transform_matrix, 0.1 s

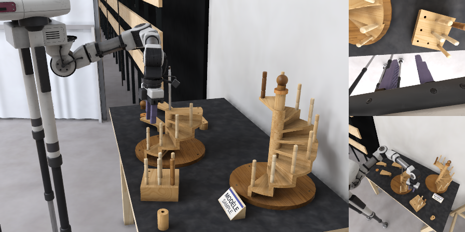R 409 -470 248, -6 2 -100, -14 -99 -1, 34. Base. Camera -178 -1591 746, 49 80 -36, 85 -52 0
matrix: 0.988 -0.143 -0.063 0.409 -0.143 -0.990 0.016 -0.470 -0.065 -0.007 -0.998 0.248; gripper: 0.034
base: 0.000 0.000 0.000

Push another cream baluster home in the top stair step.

matrix: 0.998 -0.065 -0.021 0.395 -0.065 -0.998 0.005 -0.536 -0.021 -0.004 -1.000 0.224
